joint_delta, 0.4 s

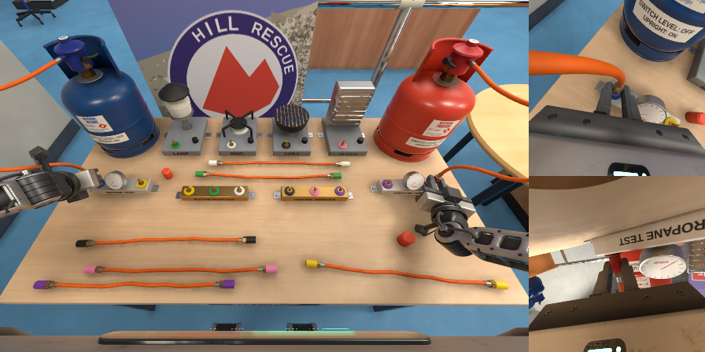R joints 34 62 -92 75 -53 -55 -28, 476 -504 792, 91 -34 -23, 35 94 0, 17. L joints 36 72 -75 86 18 -28 82, 476 503 799, 64 23 -73, 34 -94 0, 17. Torso joints 460. Base. Head 0 54. Camera 114 0 1323, 58 0 -81, 0 -100 0

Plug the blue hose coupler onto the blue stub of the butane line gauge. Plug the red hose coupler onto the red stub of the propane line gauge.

R498499500499500499500514 L499498501498500500499514 T501 B500500500
